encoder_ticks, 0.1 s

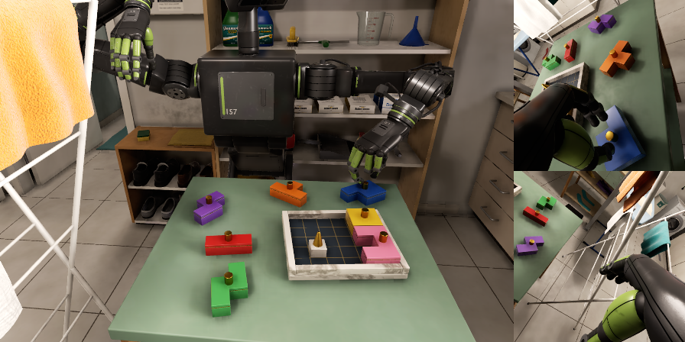R joints 140 64 -72 129 -66 108 -110, 267 -224 282, 0 0 -100, 100 1 0, 96, tips 15 -12 123, 21 106 124, 4 106 125, -13 107 122, -28 104 102. L joints 95 91 -85 120 115 -67 -33, 355 315 63, 0 -1 -100, -51 86 -1, 30, tips 15 -25 124, 24 -69 125, 7 -69 125, -10 -40 66, -22 -39 59. Torso joints 299. Base. Camera 1072 142 446, -88 -10 -47, -11 99 -2
3638,2772,1231,3520,1300,3278,800,96,15,-12,123,21,106,124,4,106,125,-13,107,122,-28,104,102,3133,3086,1080,3410,3358,1285,1670,30,15,-25,124,24,-69,125,7,-69,125,-10,-40,66,-22,-39,59,299,0,0,2048

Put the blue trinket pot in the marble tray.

3638,2772,1231,3520,1300,3278,800,96,15,-12,123,21,106,124,4,106,125,-13,107,122,-28,104,102,3131,3085,1079,3410,3356,1289,1669,30,15,-26,124,24,-70,125,7,-69,125,-10,-40,66,-21,-39,59,299,0,0,2048
